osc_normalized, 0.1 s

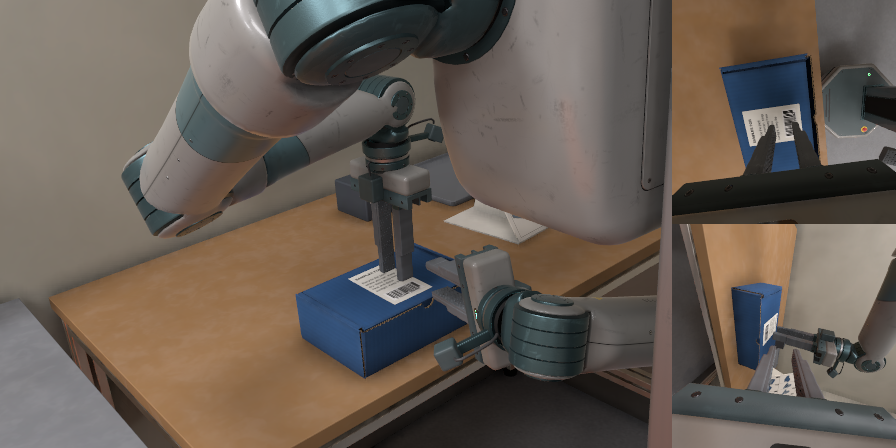R 350 -46 945, 95 -25 -20, 21 2 98, 30. L 506 -84 894, 1 0 -100, -100 -7 -1, 30. Base. Camera -343 500 1402, 80 -46 -38, -53 -84 -10

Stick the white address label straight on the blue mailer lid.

[-0.003, -0.001, 0.001, 0.000, 0.000, 0.000, 0.54, -0.052, 0.061, 0.086, 0.000, 0.000, 0.000, 0.31, 0.000, 0.000, 0.000]
